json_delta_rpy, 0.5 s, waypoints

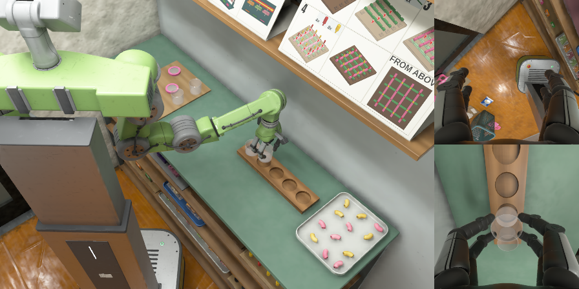R 218 -588 98, 0 0 -100, -66 75 0, 38, tips 18 -27 146, 18 27 146, -18 28 146, -18 -27 146. L 316 368 67, 0 0 -100, 0 -100 0, 126, tips 18 74 147, 18 -74 147, -18 -74 147, -18 74 147. Base. Camera -760 -451 1333, 63 3 -78, 3 -100 -1

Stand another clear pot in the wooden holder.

{"right": {"position": {"x": -0.2, "y": 0.0, "z": -19.9}, "rotation": {"roll": -0.4, "pitch": 0.1, "yaw": 0.0}, "grip": 0.18, "thumb": {"thumb_x": -0.4, "thumb_y": 10.6, "thumb_z": -2.8}, "index": {"index_x": 0.0, "index_y": -14.5, "index_z": -3.7}, "middle": {"middle_x": 0.0, "middle_y": -15.6, "middle_z": -3.8}, "ring": {"ring_x": 0.0, "ring_y": 14.9, "ring_z": -4.0}}, "left": {"position": {"x": 0.2, "y": 0.1, "z": -0.1}}, "base": {"forward": 0.2, "left": -0.1, "turn_left": 0.0}}
